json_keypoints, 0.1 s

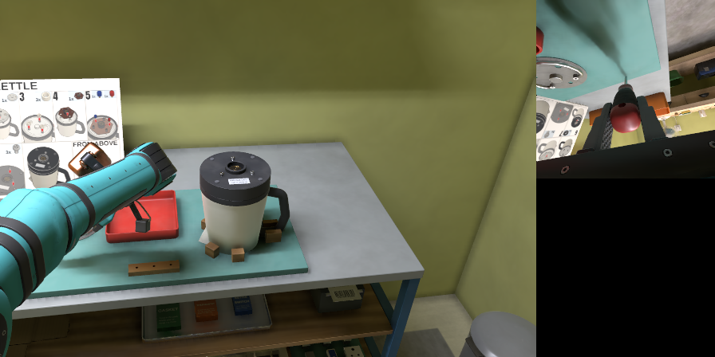R 471 -175 135, 44 60 -67, -81 59 0, 32. Base. Camera -412 10 811, 67 -51 -54, -57 -82 7
{"arm": {"points": [417.7, -247.3, 214.5, 491.3, -190.2, 134.6, 449.7, -159.8, 134.6]}, "base": [0.0, 0.0, 0.000]}

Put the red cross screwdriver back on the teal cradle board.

{"arm": {"points": [409.7, -258.6, 192.7, 481.9, -200.7, 112.6, 442.3, -171.9, 112.6]}, "base": [0.0, -0.1, 0.000]}
